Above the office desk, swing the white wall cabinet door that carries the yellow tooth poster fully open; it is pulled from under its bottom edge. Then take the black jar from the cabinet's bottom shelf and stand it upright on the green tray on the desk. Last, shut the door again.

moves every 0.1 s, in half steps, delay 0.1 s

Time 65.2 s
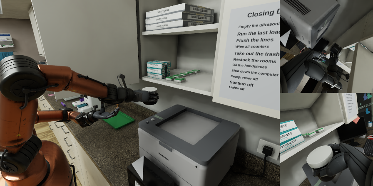C519 R510564427541534585590500456065t512501605i517578606m503579605r490578602e424520344 L457579433546413484416451522081t513510603i517411604m504410605r490410602e359622493

R500540498e500540498 L500542498e500540500
R500536498e498538500 L498538498e500538500
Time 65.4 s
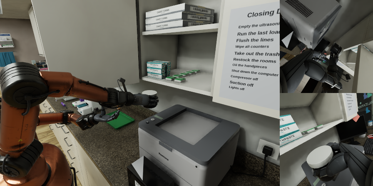C519 R510569427541534585590500456065t512501605i517578606m503579605r490578602e424525344 L458583433546413484416451522081t513510603i517411604m503410605r490410602e359627493

R498526500e494536501 L498528500e503530504
R498514500e492526500 L498514500e503516506
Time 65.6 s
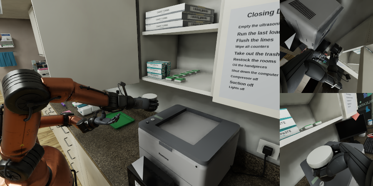C519 R510573427541534585590500456065t512501605i517578606m503579605r490578602e424529344 L457588433546413484416451522081t513510603i517411604m504410605r490410602e359631493

L500504500e502504502
hold
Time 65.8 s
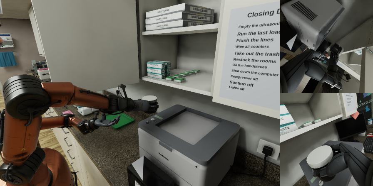C519 R510575427541534585590499456065t512501605i517578606m503579605r490578602e423533344 L457590433546413484416451522081t513510603i517411604m503410605r490410602e360633494

hold
hold
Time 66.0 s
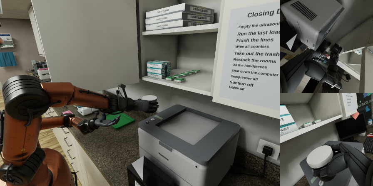C519 R510574427541534585590499456065t512501605i517578606m503579605r490578602e423532344 L457589433546413484416451522081t513510603i517411604m503410605r490410602e360633494

hold
R500512522500492500500 L491494504500498498500
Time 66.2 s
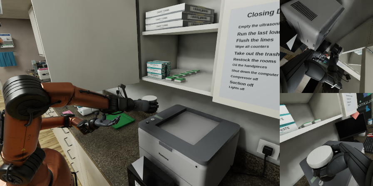C519 R510575427541534585590500456065t512501605i517578606m503579605r490578602e424532344 L457590433546413484416451522081t513510603i517411604m503410605r490410602e360633494

R501524547500484500500 L483486509
R501534569500478500500 L478482514500496498500
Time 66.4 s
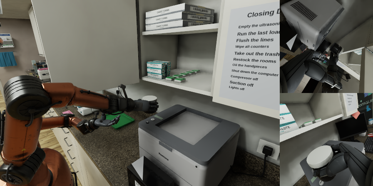C519 R510576429539534585591499458065t512501605i517578606m503579605r490578602e425533344 L457589433546413485415452521081t513510603i517411604m503410605r490410602e359633494

R497542584500474500500 L474480515499494496500
R494546589502472500500 L470478516499494496500
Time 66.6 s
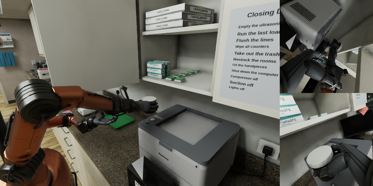C519 R510580437532534588594500466065t512501605i517578606m503579605r490578602e432537346 L454587435546412485415452520081t513510603i517411604m504410605r490410602e357632495

R493546591502472500500t502523499i500487500r500496501 L470476516499496496500
R488548590500474500500 L472476515497496496500
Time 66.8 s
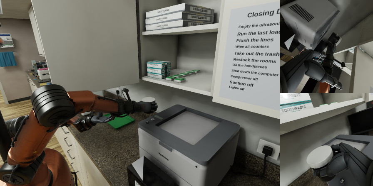C519 R509585447522534591597500476065t512501605i517578606m503579605r490578602e440542349 L451585436545412487413454518081t513510603i517411604m504410605r490410602e355631496

R484550590500474500500 L474478515497494496500
R480550589502478500500 L478478512500494498500
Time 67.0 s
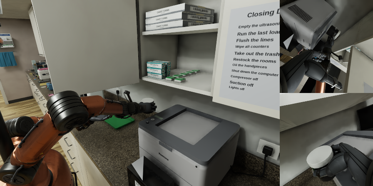C519 R508590457513534593599500486065t513501605i517578606m503579605r489578603e447549353 L448582438544411488413455518081t513510603i517411604m504410605r490410602e353630498

R475548586502480500500 L481480510500496498500
R471548585500482500500r500497500 L485480507499496496500
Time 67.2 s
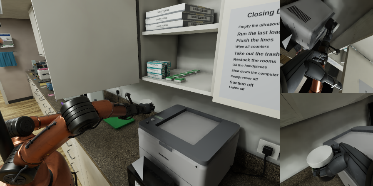C519 R505596467505533594600500495065t513501605i517578605m503579605r489578603e453555358 L446580440543411489412455516081t513510603i517411604m504410605r490410602e351628499

R467550584500484500500 L487480507
R463550582500486500500 L491482506500496498500
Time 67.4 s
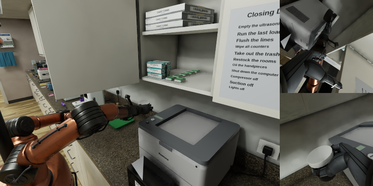C519 R502602477498533594600500502065t513501605i517578605m503579605r489578603e457561364 L444578441542410490411457514081t513510603i517411604m504410605r490410602e350627499

R460550581500488500500e518558562 L495484505
R456550580500490500500 L497484505498496498500
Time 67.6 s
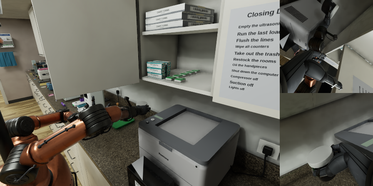C519 R498608486493533594600500508065t513501605i517578605m503579605r489578603e459567371 L443576442542410491411457513081t513510603i517411604m504410605r490410602e350625500

R454550578500490500500 L497484505
R454548578500490500500 L496484503500496500500
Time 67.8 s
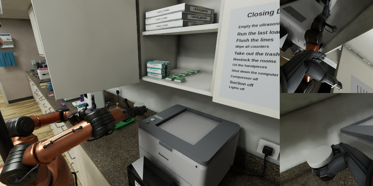C519 R493613495489533594599500512065t513501605i517578605m503579605r489578603e460574378 L443574442542409492410458512081t513510603i517411604m504410605r490410602e350624500

R451550576500492500500t500523499 L499484504
R449552573500494500500 L501484504500498500500
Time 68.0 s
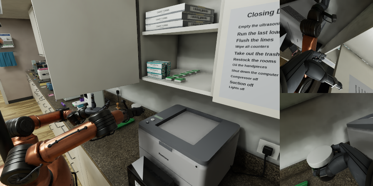C519 R488619504485534593599500516065t513501605i517579605m503579605r489578603e460579386 L442572443542409493410458511081t513510603i517411604m504410605r490410602e351623500

R446552571500494500500 L499484504500496500500
R444550572502494500500 L498486502
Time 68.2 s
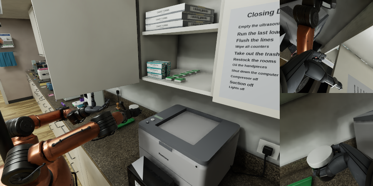C519 R482625512483534593598500518065t513501605i517578605m503579605r489578603e458585394 L443571443542409493410458510081t513510603i517411604m504410605r490410602e351621501

R444550572502494500500 L498484502500498498500
R442550570500494500500 L499484504500496498500
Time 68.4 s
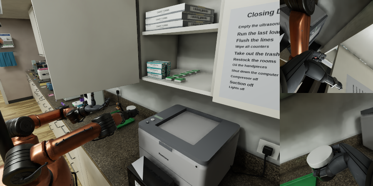C519 R476631521480533592598500521065t513501605i517578605m503579605r489578603e456591401 L443569444542409494410458509081t513510603i517411604m504410605r490410602e351619501

R439550566500496500500 L499484504
R438550562500496500500 L499484504500498500500
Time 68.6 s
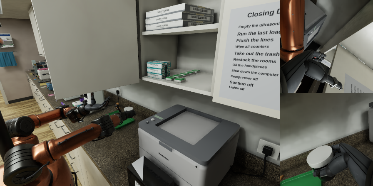C519 R470637529478533592597500523065t512501605i517578605m503579605r489578603e451597409 L443567444541409495409458508081t513510603i517411604m504410605r490410602e352618501

R440548558 L499486504500498500500
R446542549500498500500 L500490502
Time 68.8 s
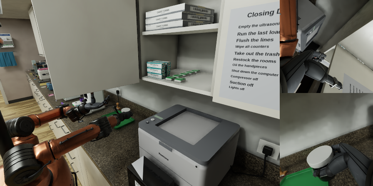C519 R463643536476533591597500525065t512501605i517578605m503579605r489578603e445602416 L442566445541409495409458507081t513510603i517411604m504410605r490410602e352616501

R452538539 L500494500500498500500
R458534534
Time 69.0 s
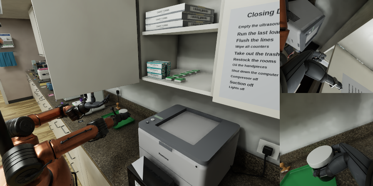C519 R457648542476533591597500526065t512501605i517578605m503579605r489578603e439608421 L442565445542409495409458507081t513510603i517411604m504410605r490410602e352615501

R457534530
R462532523
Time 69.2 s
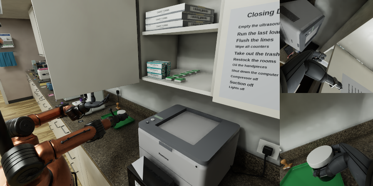C519 R452652546475533591597500526065t512501605i517578605m503579605r489578603e433612425 L443564445542409495409458506081t513510603i517411604m504410605r490410602e352615501

R468526516500500498500
R483512507
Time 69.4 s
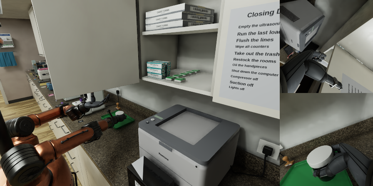C519 R447656548476533591597500526065t512501605i517578605m503579605r489578603e428616428 L442564445542409495409458506081t513510603i517411604m504410605r490410602e352615501

R494502501
hold
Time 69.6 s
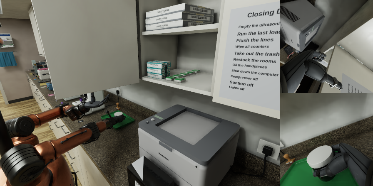C519 R445658550476534591597500526065t512501605i517578605m503579605r489578603e425618429 L442564445542409495409458506081t513510603i517411604m504410605r490410602e352615501

hold
R500500500
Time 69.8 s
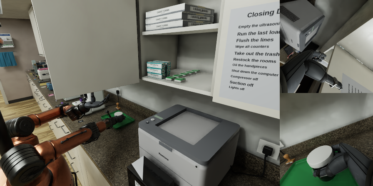C519 R445658550476534591597500526065t512501605i517578605m503579605r489578603e425618429 L443564445542409495409458506081t513510603i517411604m504410605r490410602e352615501

R500502500
R500506500
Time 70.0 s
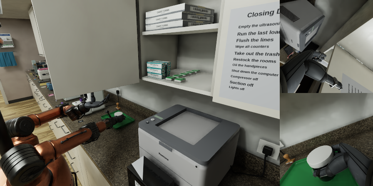C519 R445658550476534591597500526065t512501605i517578605m503579605r489578603e425618429 L443564445542409495409458506081t513510603i517411604m504410605r490410602e352615501

R500508498
R500510498
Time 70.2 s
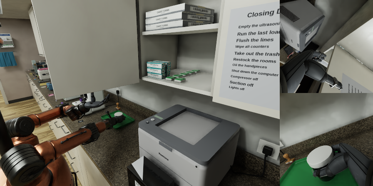C519 R445659550476534591597500526065t512501605i517578605m503579605r489578603e424619430 L443564445542409495409458506081t513510603i517411604m504410605r490410602e352615501

R502510500
R500508500
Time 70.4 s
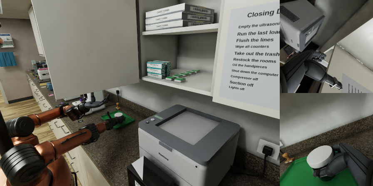C519 R445660550476534591597500526065t512501605i517578605m503579605r489578603e424620430 L443564445542409495409458506081t513510603i517411604m504410605r490410602e352615501

R500508498
R500510498
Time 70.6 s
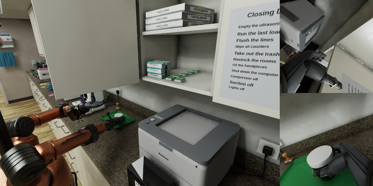C519 R445662550476534591597500526065t512501605i517578605m503579605r489578603e423621430 L442564445542409495409458506081t513510603i517411604m504410605r490410602e352615501

R500510500
R500508500
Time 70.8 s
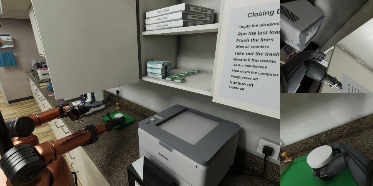C519 R445663550476534591597500526065t512501605i517578605m503579605r489578603e422622430 L443564445542409495409458506081t513510603i517411604m504410605r490410602e352615501

R500508498
R500508498
